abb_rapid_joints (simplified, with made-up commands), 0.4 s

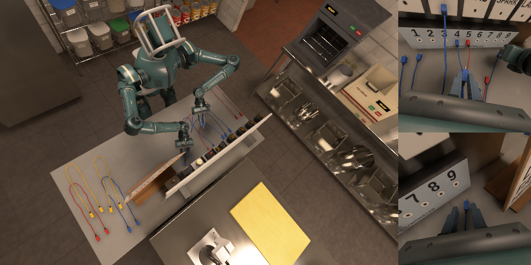R joints 99 27 -116 100 46 -79 111, 581 -163 60, 67 -31 -68, -42 -91 0, 29. L joints 108 34 -111 127 46 -65 90, 474 52 129, 70 -23 -68, -32 -95 0, 13. Torso joints 356. Base. Camera 775 -494 1267, -21 38 -90, 61 77 19
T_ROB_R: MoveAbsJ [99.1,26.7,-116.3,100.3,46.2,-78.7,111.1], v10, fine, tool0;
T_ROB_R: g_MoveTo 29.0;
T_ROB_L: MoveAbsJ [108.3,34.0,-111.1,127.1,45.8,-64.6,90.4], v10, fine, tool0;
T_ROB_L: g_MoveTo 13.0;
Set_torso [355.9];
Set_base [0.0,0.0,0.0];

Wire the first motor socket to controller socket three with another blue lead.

T_ROB_R: MoveAbsJ [95.9,26.6,-116.9,95.5,43.9,-75.0,110.4], v100, fine, tool0;
T_ROB_L: MoveAbsJ [108.4,34.1,-111.0,127.2,45.8,-64.6,90.4], v10, fine, tool0;
T_ROB_L: g_MoveTo 0.0;
Set_base [0.2,0.0,0.0];
